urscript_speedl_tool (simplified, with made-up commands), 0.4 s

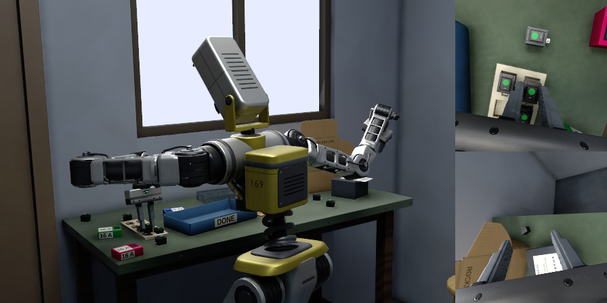R 594 347 2209, 4 71 70, 68 50 -54, 60. L -275 511 1705, 11 98 -17, -85 0 -53, 23. Base. Camera 557, 0 16 99, 100 3 0

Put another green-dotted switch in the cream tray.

right: speedl(in_tool([0.000, 0.000, 0.000, 0.00, 0.00, 0.00]), a=5)
right: rq_move(116)
left: speedl(in_tool([-0.009, 0.003, 0.028, 0.00, 0.00, 0.01]), a=5)
left: rq_move(220)
set_base([0.000, 0.000, 0.000])
